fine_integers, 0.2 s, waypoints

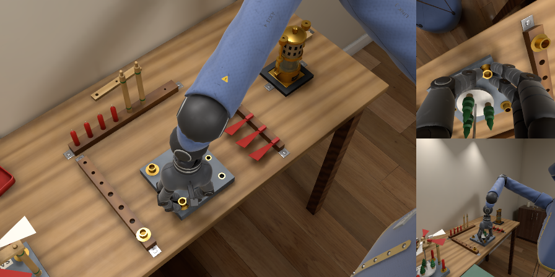R 577 137 897, 7 4 -100, 65 75 8, 12, tips 0 -16 176, 15 19 179, -15 18 179. Base. Camera 193 506 1972, 35 -42 -84, -76 -64 0
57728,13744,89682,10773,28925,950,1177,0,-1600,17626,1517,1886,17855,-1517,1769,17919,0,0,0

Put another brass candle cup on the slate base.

57768,13729,89414,10774,28918,958,0,0,-1162,17486,1517,1512,17732,-1517,1192,17726,4,0,3
